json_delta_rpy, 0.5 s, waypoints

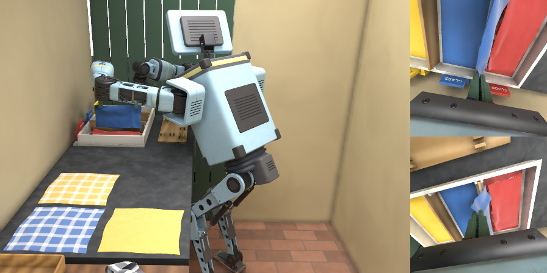R 486 155 958, 11 11 -99, -66 76 1, 2. L 619 286 959, 10 8 -99, -66 75 0, 2. Base. Camera -1081 1440 1569, 60 -71 -36, -76 -65 3

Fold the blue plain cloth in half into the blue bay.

{"right": {"position": {"x": -0.9, "y": 1.2, "z": 0.3}, "rotation": {"roll": -0.2, "pitch": 0.0, "yaw": 0.0}, "grip": 0.03}, "left": {"position": {"x": -0.9, "y": 1.1, "z": 0.2}, "rotation": {"roll": -0.1, "pitch": -0.1, "yaw": 0.0}, "grip": 0.03}, "base": {"forward": 7.6, "left": -8.8, "turn_left": 0.0}}
